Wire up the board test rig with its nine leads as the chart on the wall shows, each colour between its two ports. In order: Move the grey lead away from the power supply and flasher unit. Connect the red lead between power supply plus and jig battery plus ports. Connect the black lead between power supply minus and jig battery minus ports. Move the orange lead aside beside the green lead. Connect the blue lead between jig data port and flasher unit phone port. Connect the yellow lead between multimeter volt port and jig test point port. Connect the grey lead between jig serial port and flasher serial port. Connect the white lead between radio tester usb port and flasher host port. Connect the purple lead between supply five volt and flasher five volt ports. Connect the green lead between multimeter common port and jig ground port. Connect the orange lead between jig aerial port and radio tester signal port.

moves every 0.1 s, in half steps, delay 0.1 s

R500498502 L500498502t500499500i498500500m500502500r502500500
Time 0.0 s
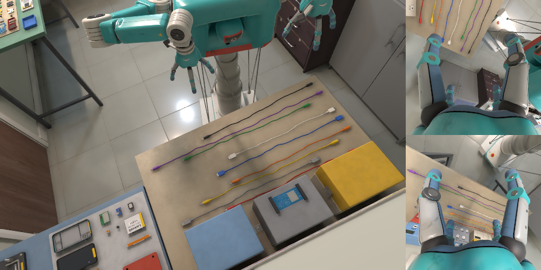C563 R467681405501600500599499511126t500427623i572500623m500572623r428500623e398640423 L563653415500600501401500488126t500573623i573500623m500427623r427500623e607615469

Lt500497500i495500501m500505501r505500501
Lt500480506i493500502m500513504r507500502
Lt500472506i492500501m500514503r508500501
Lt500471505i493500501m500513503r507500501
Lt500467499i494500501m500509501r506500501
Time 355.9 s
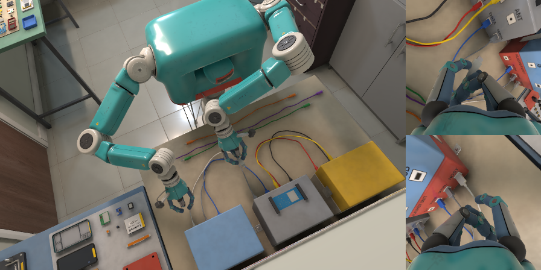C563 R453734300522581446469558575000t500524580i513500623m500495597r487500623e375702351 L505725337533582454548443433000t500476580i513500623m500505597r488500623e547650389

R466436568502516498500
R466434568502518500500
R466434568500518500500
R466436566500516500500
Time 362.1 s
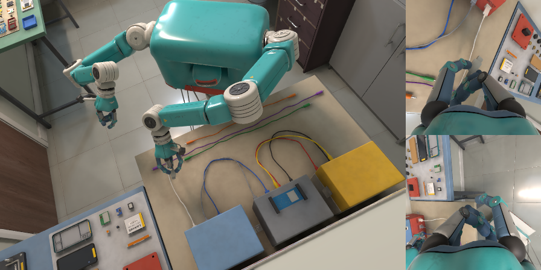C563 R379708374472582450539557572000t500524580i513500623m500495597r487500623e341700434 L446719325511582444516443419000t500476579i513500623m500505597r488500623e509655353

L546506420498476500500
R500496502 L546510422500480500500
L546512420500484500500e516518488
L539512427500490500500e511516492
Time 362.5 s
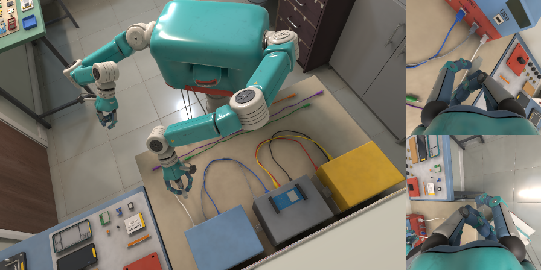C563 R380708373472582450539557572000t500524579i513500623m500495597r487500623e341701434 L456721307521582447530443424000t500476580i513500623m500505597r488500623e513659350

L529510440
L523508457502500500500
L517506470
L509502483
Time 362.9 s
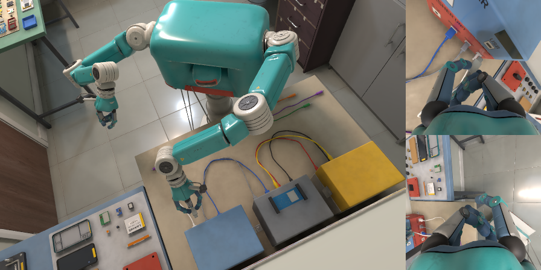C563 R380708373472582450539557572000t500524580i513500623m500495597r487500623e341701434 L464724293524583449534444425000t500476580i513500623m500505597r488500623e516663348

hold
hold
hold
L498496502
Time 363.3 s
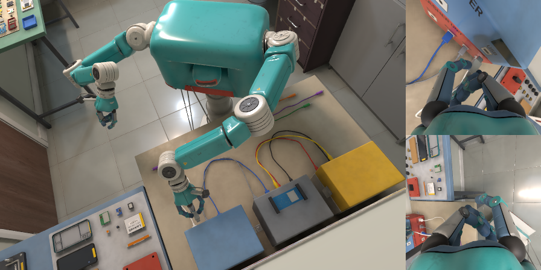C563 R380708373473582450539557572000t500524580i513500623m500495597r487500623e341701434 L465725291524583449534444424000t500476580i513500623m500505597r488500623e516664348

L498496500
L501496496500498502500
L503496492
L503496492498498500500
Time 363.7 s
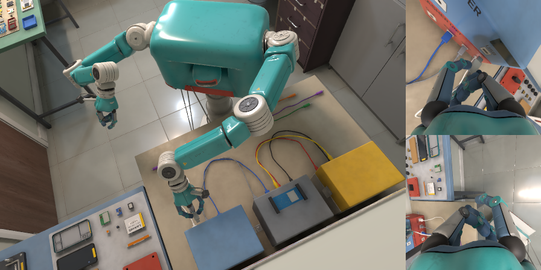C563 R380708373473582450539557572000t500524580i513500623m500495597r487500623e341701434 L465724290524583449535444425000t500476580i513500623m500505597r488500623e516664348

L503496492498498500500
R499498504 L505498491
L505498491
L503496492
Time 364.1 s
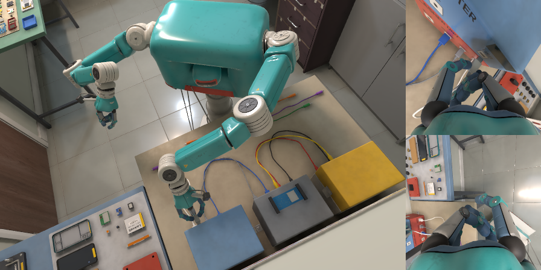C563 R380708373473582450539557572000t500524580i513500623m500495597r487500623e341701434 L466724288524582449536443426000t500476579i513500623m500505597r488500623e515665348

L503496496
L502496498
L503496496
hold
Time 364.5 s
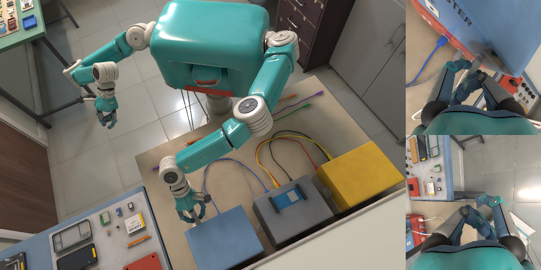C563 R380708373473582450539557572000t500524579i513500623m500495597r487500623e341701434 L466724286524582449535443426000t500476580i513500623m500505597r488500623e515666348

hold
L504498499
L504500499
L504500499500504498500
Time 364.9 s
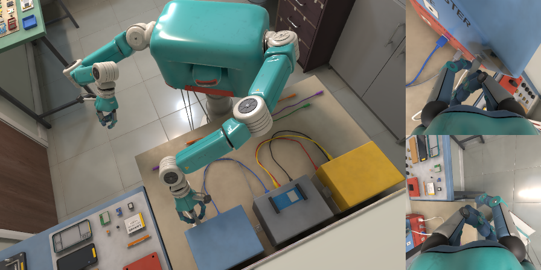C563 R380708373473582450539557572000t500524580i513500623m500495597r487500623e341701434 L466724286524582449535443426000t500476580i513500623m500505597r488500623e515666348

L504500499501506496500
L503498496501496496500
L501498496500488500500
L503498496497496506500
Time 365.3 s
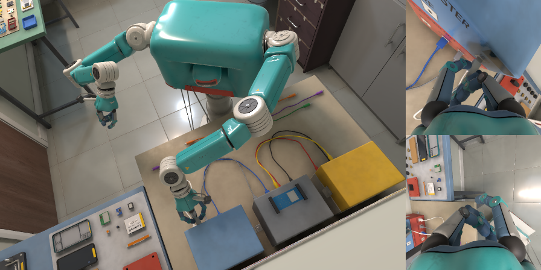C563 R380708374473582450539557572000t500524580i513500623m500495597r487500623e341701434 L467724286525582449534443425000t500476580i513500623m500505597r488500623e514666348

L509498497497508510500
L507498497497502506500
L501498496498490502500
L501500496501498494500
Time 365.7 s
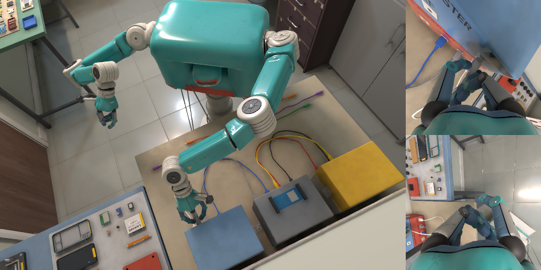C563 R380708374473582450539557572000t500524580i513500623m500495597r487500623e341701434 L467724286522583448537444426000t500476580i513500623m500505597r488500623e517665347

L507498497503510490500
L507498497503502494500
L501498494500488498500
L503500494500496502500
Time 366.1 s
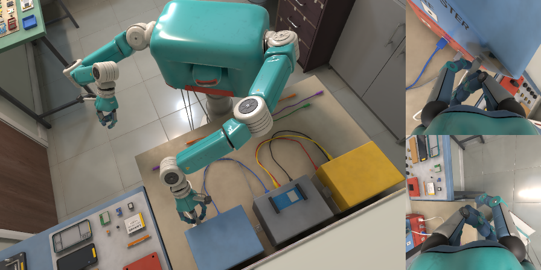C563 R380708374473582450539557572000t500524580i513500623m500495597r487500623e341701434 L467724286525582449534443425000t500476579i513500623m500505597r488500623e515666348

L507500497497508504500
L506498499497504504500
hold
L500498498500498500500
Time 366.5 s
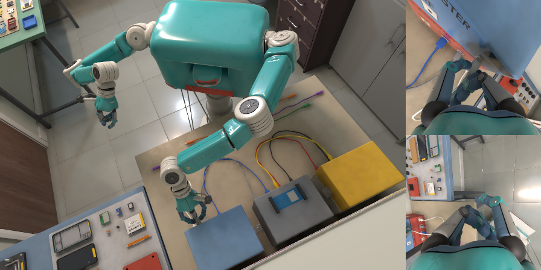C563 R380708374473582450539557572000t500524579i513500623m500495597r487500623e341701434 L467724286523582448535443425000t500476580i513500623m500505597r488500623e516666348

L502498498500498500500
hold
hold
L502500498
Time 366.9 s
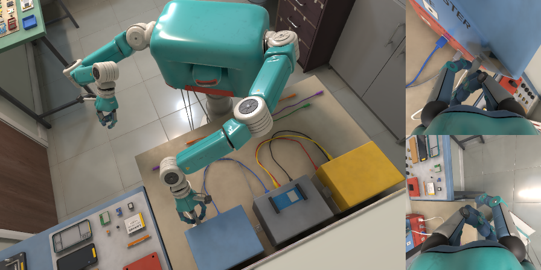C563 R380708374473582450539557572000t500524580i513500623m500495597r487500623e341701434 L467724286524582449536443426000t500476580i513500623m500505597r488500623e515666348

L505502497
L505500497500504498500
L507498497501506496500
L503498494501496496500
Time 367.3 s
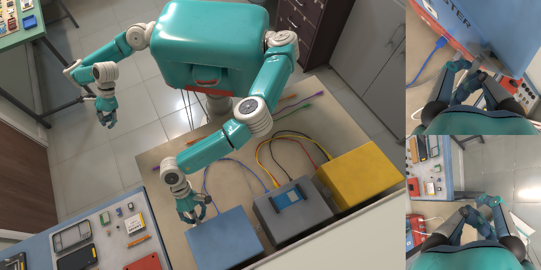C563 R380708374473582450539557572000t500524580i513500623m500495597r487500623e341701434 L467725286524582449534443425000t500476580i513500623m500505597r488500623e516666348

L501500494500488498500
L505500495497498504500
L509498495497510510500e535480485
L507498495497500508500
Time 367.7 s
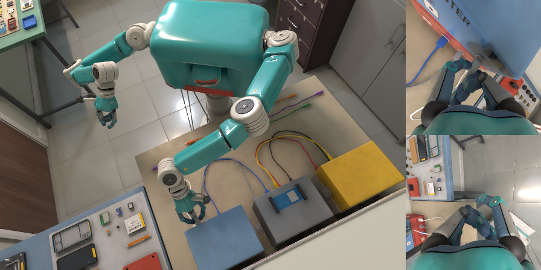C563 R379708374473582450539557572000t500524580i513500623m500495597r487500623e341701434 L466725285525582449536443426000t500476580i513500623m500505597r488500623e515667348

L503498494498488502500
L503502494501498494500
L507500495503510492500
L507498495503502494500
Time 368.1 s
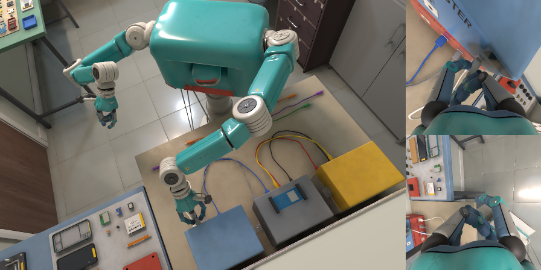C563 R379708373473582450539557572000t500524580i513500623m500495597r487500623e341700434 L466725285524582449537443426000t500476579i513500623m500505597r488500623e515666348

L501498492500490498500
L503500492498496502500
L509500495497506504500
L509498497
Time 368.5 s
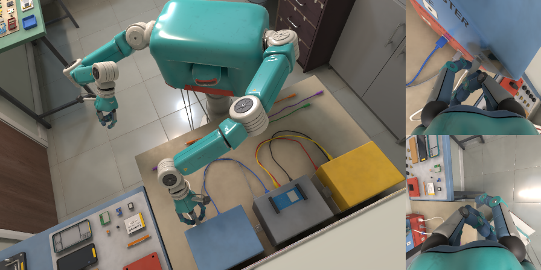C563 R379708374473582450539557572000t500524579i513500623m500495597r487500623e341700434 L466725285526582449536443426000t500476580i513500623m500505597r488500623e514667349

L502498498500498502500
hold
hold
hold
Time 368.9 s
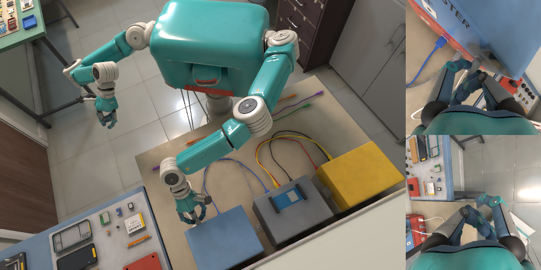C563 R379708373473582450539557572000t500524580i513500623m500495597r487500623e341700434 L467725285524583449536444426000t500476580i513500623m500505597r488500623e515666348

hold
L505498497
hold
L505498497500504498500
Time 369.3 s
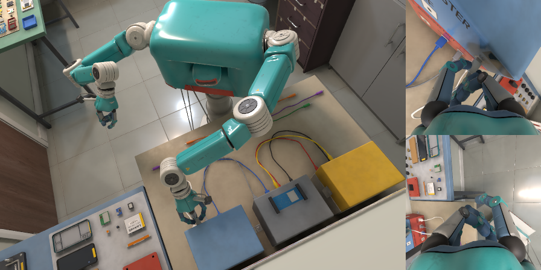C563 R380708373473582450539557572000t500524580i513500623m500495597r487500623e341700434 L467725285524583449536444426000t500476580i513500623m500505597r488500623e515666348

L505498495501506494500
L503498494501496496500
L501498494500488500500
L505500495497498506500
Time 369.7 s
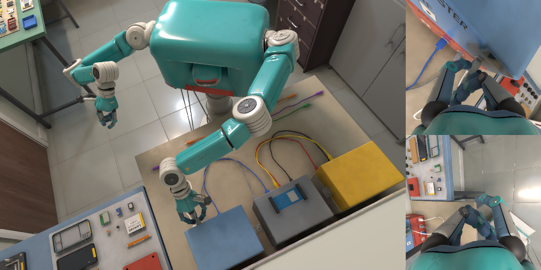C563 R380708374473582450539557572000t500524580i513500623m500495597r487500623e341700434 L467725285525583449534444425000t500476580i513500623m500505597r488500623e514667349

L509498495495510509500
L509498495495500505500
L503498494498488502500
L503500492501498494500
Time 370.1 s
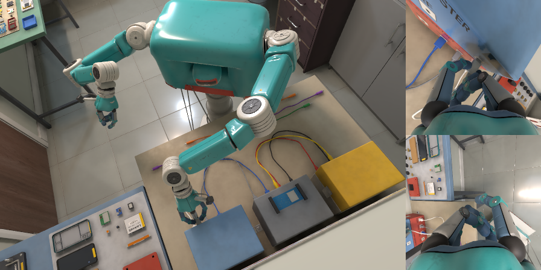C563 R380708374473582449539558572000t500524580i513500623m500495597r487500623e341700434 L467724285522582448536443426000t500476579i513500623m500505597r488500623e517665347

L507500495503510490500
L507500495503502494500
L503500492500490498500
L503500492500494502500
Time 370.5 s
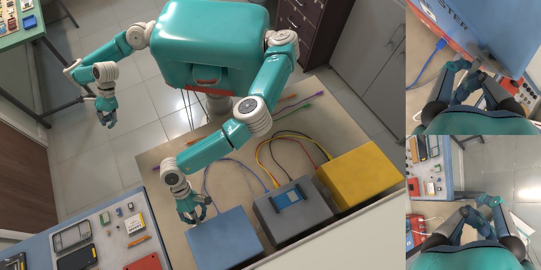C563 R380708374473582450539557572000t500524579i513500623m500495597r487500623e341700434 L467725285525582449534443425000t500476580i513500623m500505597r488500623e515667348

L509498495497506504500
L509498497497506504500
L505498497498498502500
hold
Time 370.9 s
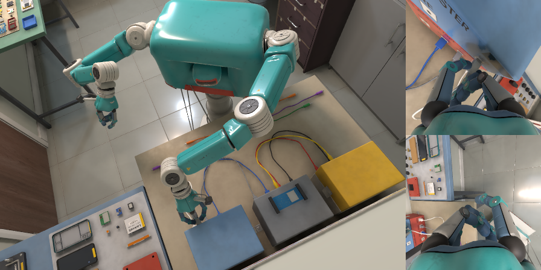C563 R380708374473582450539557572000t500524580i513500623m500495597r487500623e341700434 L467725285524582449535443425000t500476580i513500623m500505597r488500623e516666348

L503498496500498500500
hold
hold
L505500497496500497500
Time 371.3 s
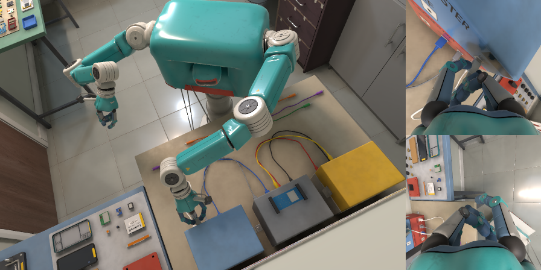C563 R380708374473582450539557572000t500524580i513500623m500495597r487500623e341700434 L467725285524582449536443426000t500476579i513500623m500505597r488500623e515666348

L505502497492500497500
L505502497492500497500
L505502497492500497500
hold
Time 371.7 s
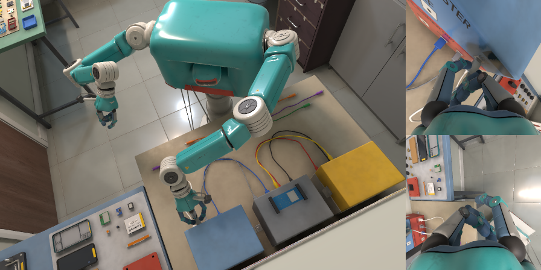C563 R380708374473582450539557572000t500524580i513500623m500495597r487500623e341700434 L467725285525580446535440428000t500476580i513500623m500505597r488500623e515666348

hold
hold
hold
Li507500499r493500499
hold
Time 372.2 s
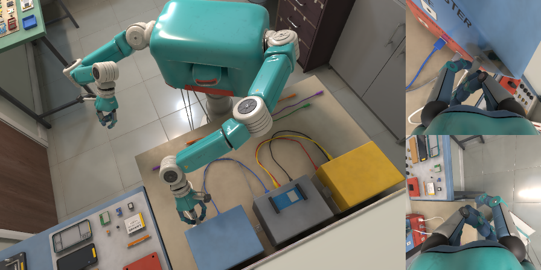C563 R380708374473582450539557572000t500524580i513500623m500495597r487500623e341700434 L467725285526579444534439429000t500476579i513500623m500505597r488500623e515666348

Li507500499r493500499
Li508500500r492500500
Li503500501r497500501
Li501500502
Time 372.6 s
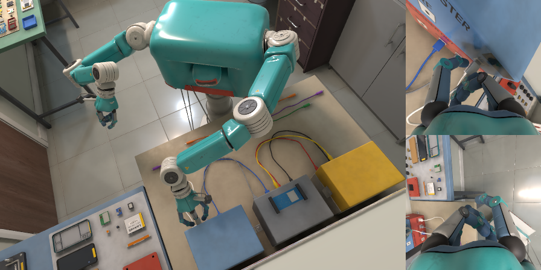C563 R380708373473582450539557572000t500524580i513500623m500495597r487500623e341700434 L467725284526579444534438429000t500476580i521500621m500505597r480500621e515667348

Li499500501r501500501
Li498500501r501500501
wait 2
L499498506502500500500
L497498510
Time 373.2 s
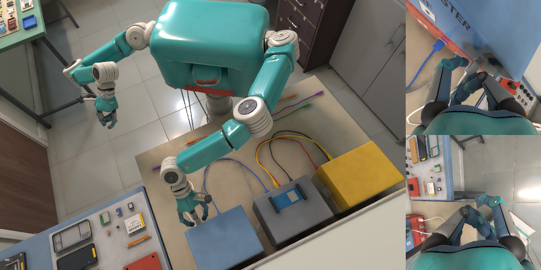C563 R380708373473582450539557572000t500524580i513500623m500495597r487500623e341700434 L467725284526579444534438429000t500476579i520500623m500505597r480500623e515667348

L494498513504502503500
L493498517504504503500e502492498
L496498516504502501500e504490503
L496500516504502501500
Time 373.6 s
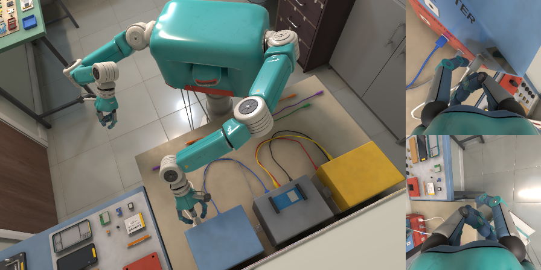C563 R380708373473582450539557572000t500524579i513500623m500495597r487500623e341700434 L466726287524580446534441427000t500476580i520500623m500505597r480500623e516666348

L496498512
L499498508502502500500
hold
hold
